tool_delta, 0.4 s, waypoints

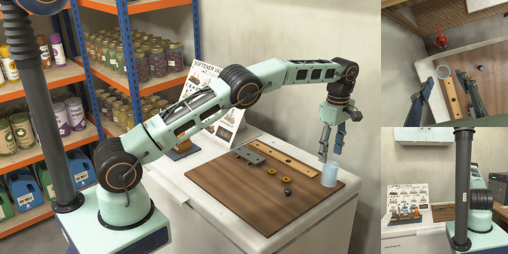R 417 650 1004, -1 100 0, -81 -1 -59, 68. Base. Camera 784, -3 46 89, 100 7 0

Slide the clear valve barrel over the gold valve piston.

R507496554501501500500 B500500500
